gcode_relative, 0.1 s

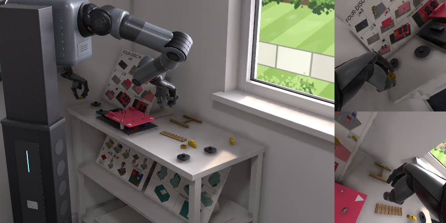R 421 -339 128, 0 0 -100, 76 -65 0, 26, tips 17 25 123, 25 68 124, 6 68 124, -13 40 67. L 539 172 71, 3 4 -100, -85 52 0, 18, tips 17 -31 123, 25 -65 124, 6 -65 124, -13 -42 57. Base. Camera -1542 -1036 849, 89 31 -34, 33 -94 0

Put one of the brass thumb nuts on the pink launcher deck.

T1 G91 G1 X0.0 Y0.0 Z0.0 A0.0 B0.0 C0.0 S26.5
T2 G91 G1 X-11.3 Y-17.9 Z7.3 A0.0 B-0.1 C-1.5 S3.5
